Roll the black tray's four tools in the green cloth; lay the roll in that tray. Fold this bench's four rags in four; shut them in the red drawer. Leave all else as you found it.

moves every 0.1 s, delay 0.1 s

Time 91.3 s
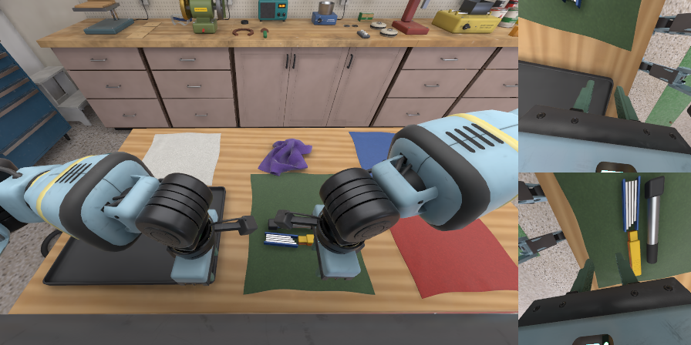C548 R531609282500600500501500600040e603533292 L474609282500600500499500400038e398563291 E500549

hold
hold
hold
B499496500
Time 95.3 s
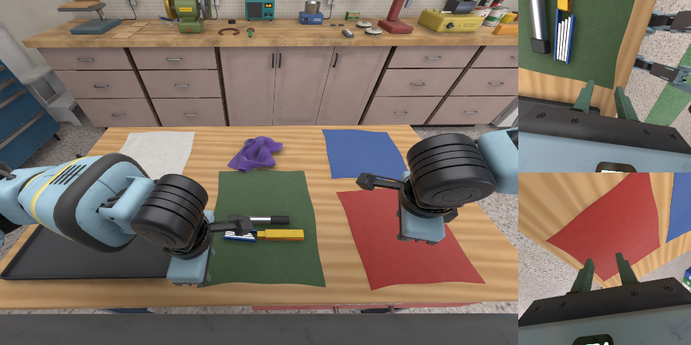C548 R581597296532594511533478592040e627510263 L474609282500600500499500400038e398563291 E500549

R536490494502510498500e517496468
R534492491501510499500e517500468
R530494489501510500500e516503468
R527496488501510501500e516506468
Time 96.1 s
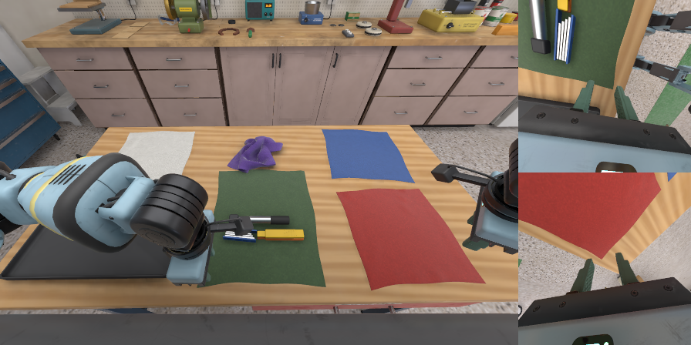C548 R605594288532595504558477578040e641516235 L474609282500600500499500400038e398563291 E500549

R505509488499505506500
R500511489499503507500
R495512491499502508500e508526485
R491512493499501508500e507528489
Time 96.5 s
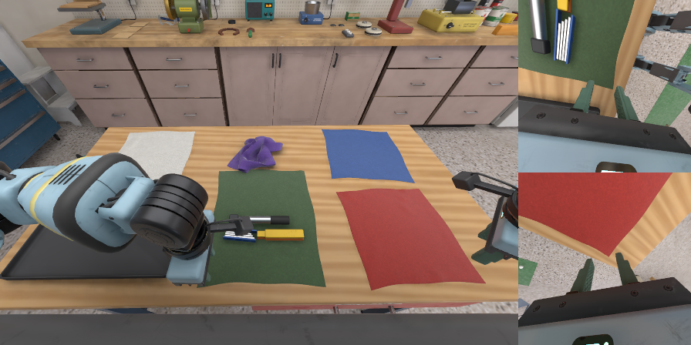C548 R606598283522598502565484575040e645527227 L474609282500600500499500400038e398563291 E500549

R488512495498499508500e505529495
R484512497498498508500e504530499
R481512499499497508500e502530502 Le500500500
R477511500499495508500e501531505
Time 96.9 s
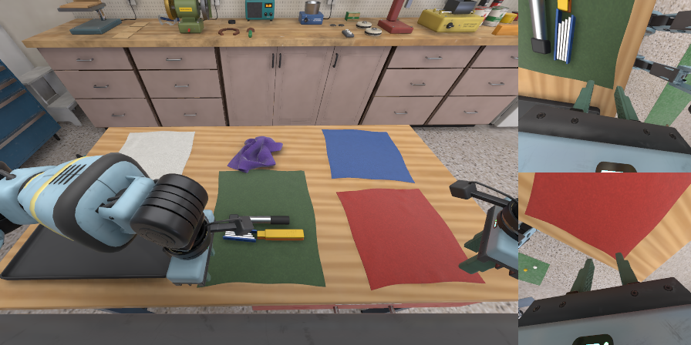C548 R600603281509600500565494576040e647540226 L474609282500600500499500400038e398563291 E500549

R476509501499493508500e499528508
R475507502499492507500e498524512
R474506504500492506500e497522515
R472505504500491506500e495520519
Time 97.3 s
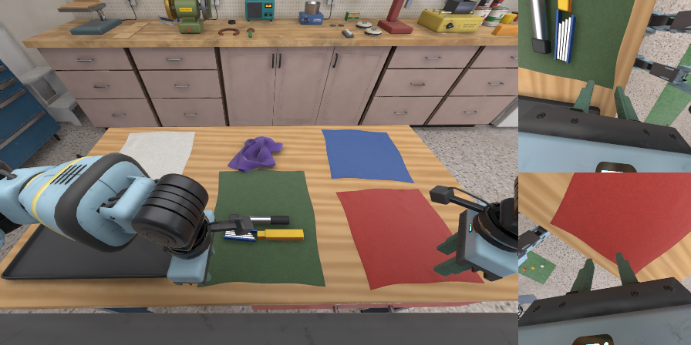C548 R589607282499600499557501582040e646551231 L474610282500600500499500400038e398563291 E500549

R473502504500490505500e494517520
R475502504500490503500e494515521
R476501504500489503500e493512522
R477500503500489502500e493509522
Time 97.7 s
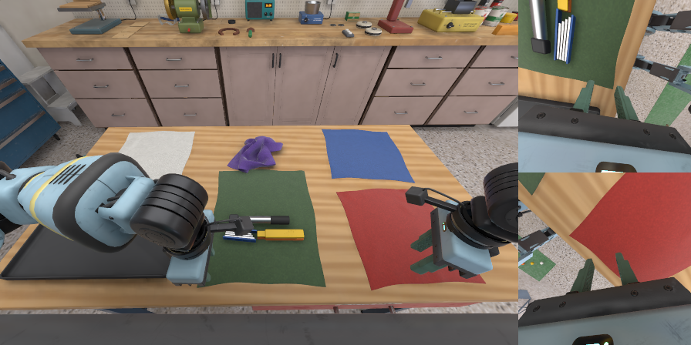C548 R577607284492600499542504591040e644557240 L474609282500600500499500400038e398563291 E500549

R478499503500489501500e492507523
R480498503501490500500e492504522
R482498502501490500500e492502521
R484498502500490500500e492500520
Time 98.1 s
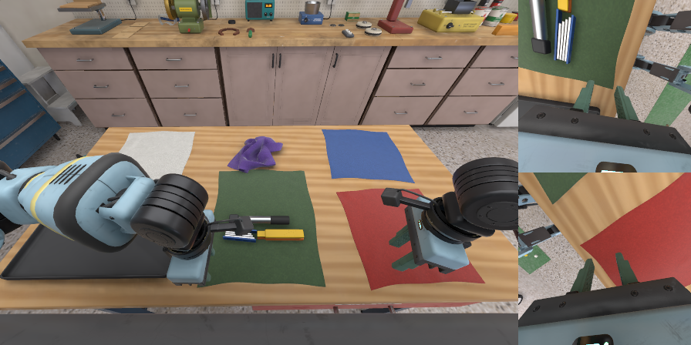C548 R568607285492600498527504596040e640559249 L474609282500600500499500400038e398563291 E500549

R486497502500491499500e492498520
R487497502501492498500e492497519
R488498501501492498500e492497517
R491497501501492498500e493496514
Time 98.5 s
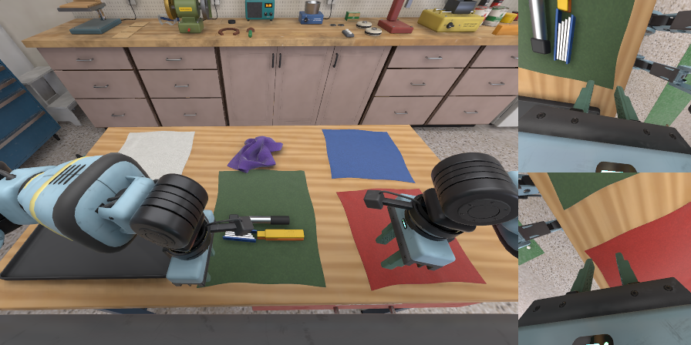C548 R563606285494600498516503599040e637558257 L474609282500600500499500400038e398562291 E500549

R493498501501493498500e493496513
R493498501501494498500e494496512
R494498501501495498500e496496510
R496498501501496498500e496495509
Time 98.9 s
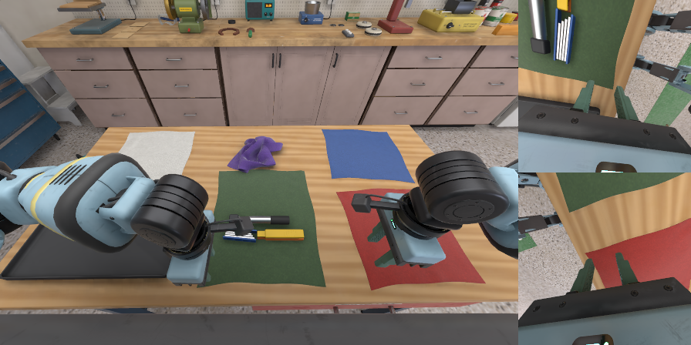C548 R560605286498600499505501600040e634557263 L474609282500600500499500400038e398563291 E500549

R497499500500497498500e497496507
R498499501500497499500e497497505
R498499501
hold
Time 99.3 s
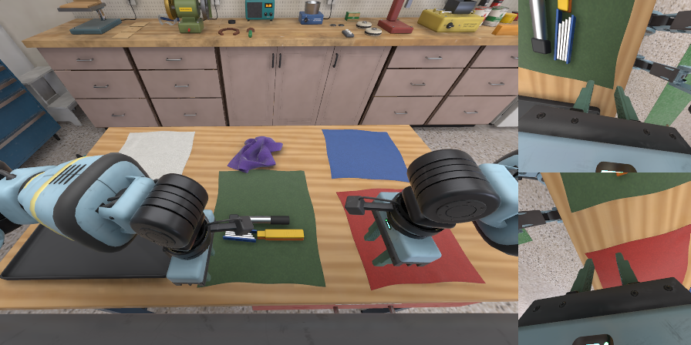C548 R559605286500600500501500600040e633555265 L474609282500600500499500400038e398563291 E500549

hold
hold
R491502499 L500501500
R480505498 L500502501
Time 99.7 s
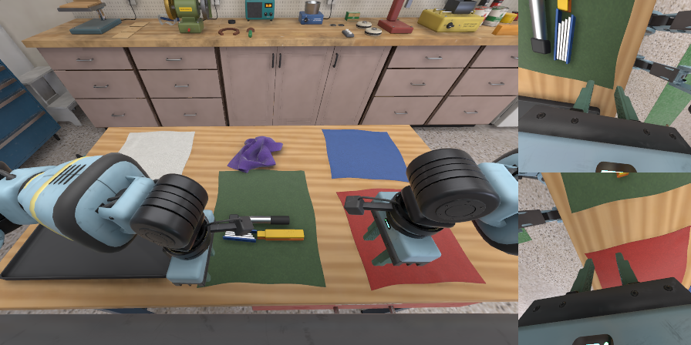C548 R557604286500600500500500600040e632556266 L474609282500600500499500400038e398563291 E500549

R471507497 L499503502
R468508497 L499503502
R466509497 L499504501
R467510496 L500506501
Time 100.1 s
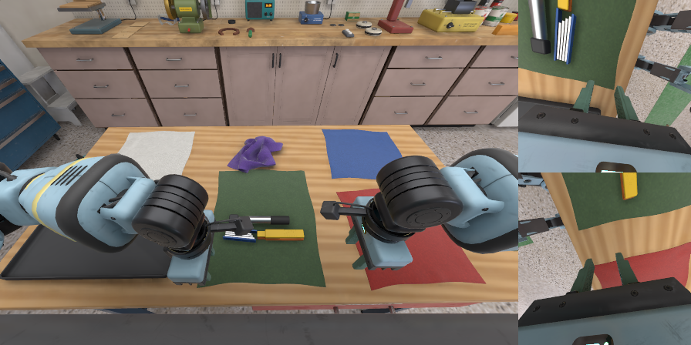C548 R546607285500600500500500600040e621561278 L474610283500600500499500400038e398563290 E500549

R471511496 L500506501
R478512497e478508514 L500506501
R484513498 L500508501
R488514499501500500500 L500511501
